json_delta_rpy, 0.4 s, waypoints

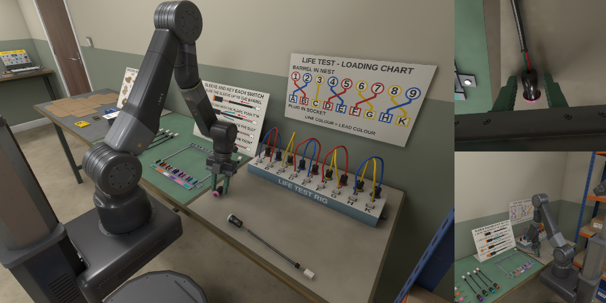R 376 -95 18, -25 -7 -96, 24 -97 0, 38. Base. Camera -143 -591 605, 65 57 -51, 65 -76 -2

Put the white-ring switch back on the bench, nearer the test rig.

{"arm": {"position": {"x": 1.9, "y": 0.4, "z": 12.4}, "rotation": {"roll": 0.0, "pitch": -0.1, "yaw": 0.0}}, "base": {"forward": 0.0, "left": -0.2, "turn_left": 0.0}}
